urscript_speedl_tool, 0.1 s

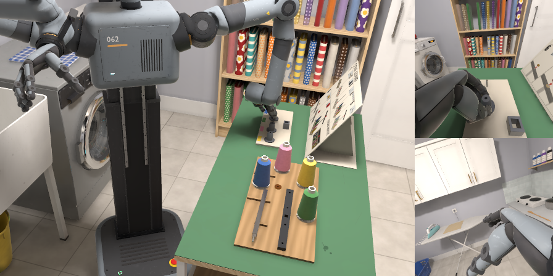R -315 424 818, 56 55 -62, -67 -14 -73, 96, tips 17 -13 122, 29 106 123, 6 107 125, -18 107 121. L 320 867 1556, 52 85 7, 12 1 -99, 16, tips 17 -30 123, 25 -63 125, 6 -61 124, -14 -43 57. Base. Camera 916, 2 54 84, 100 -4 0

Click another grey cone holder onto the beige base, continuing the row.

speedl(in_tool([0.000, 0.000, 0.000, 0.00, 0.00, 0.00]), a=5) # right
rq_move(0) # right
set_thumb([0.000, 0.000, 0.000]) # right
set_index([0.000, 0.000, 0.000]) # right
set_middle([0.000, 0.000, 0.000]) # right
set_ring([0.000, 0.000, 0.000]) # right
speedl(in_tool([-0.003, -0.001, 0.008, 0.00, 0.05, 0.00]), a=5) # left
rq_move(251) # left
set_thumb([0.000, 0.000, 0.000]) # left
set_index([0.000, 0.000, 0.000]) # left
set_middle([0.000, 0.000, 0.000]) # left
set_ring([0.000, 0.000, 0.000]) # left
set_base([0.000, 0.000, 0.00])
